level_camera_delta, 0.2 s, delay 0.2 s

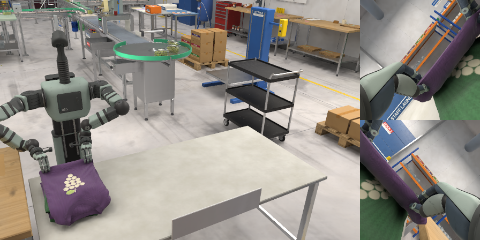R -669 978 1411, 41 74 -53, 47 -67 -58, 1, tips 18 29 105, 18 44 106, 3 41 106, -11 38 102. L -492 980 1505, 22 75 -63, -23 66 71, 2, tips 13 -28 105, 18 -44 106, 3 -42 107, -11 -40 103. Base. Camera 1925, 1 43 90, 100 -2 0

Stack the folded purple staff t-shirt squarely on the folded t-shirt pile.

R492514515500500500499t499531484i497477488m501489493r500500500 L491515515500501500498t504466484i497519491m501511493r500501499 B500500500
